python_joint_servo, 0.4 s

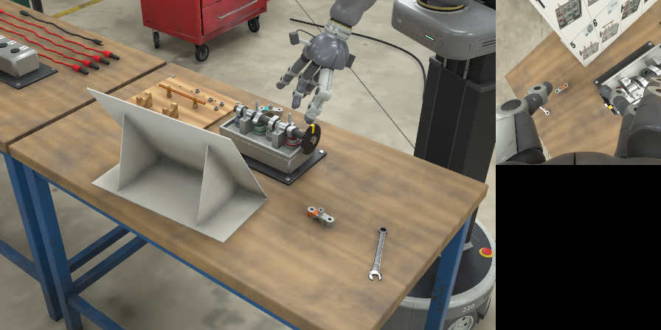R joints -30 20 -13 130 1 1 125, 571 147 1046, 48 8 -87, -24 -94 -23, 88, tips 0 -60 176, 30 123 159, 0 51 178, -30 119 162. Torso joints 869. Base. Camera 1258 1239 1803, -36 -73 -58, -89 45 -1
arm.servo_j([-0.526, 0.346, -0.229, 2.277, 0.018, 0.025, 2.175])
arm.gripper.move(0.088)
arm.move_thumb(0.000, -0.060, 0.176)
arm.move_index(0.030, 0.123, 0.159)
arm.move_middle(0.000, 0.051, 0.178)
arm.move_ring(-0.030, 0.119, 0.162)
torso.move(0.869)
base.move(0.000, 0.000, 0.000)

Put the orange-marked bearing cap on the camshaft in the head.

arm.servo_j([-0.536, 0.441, -0.151, 2.241, -0.027, -0.101, 2.064])
arm.gripper.move(0.092)
arm.move_thumb(0.000, -0.059, 0.176)
arm.move_index(0.030, 0.125, 0.157)
arm.move_middle(0.000, 0.056, 0.178)
arm.move_ring(-0.030, 0.125, 0.157)
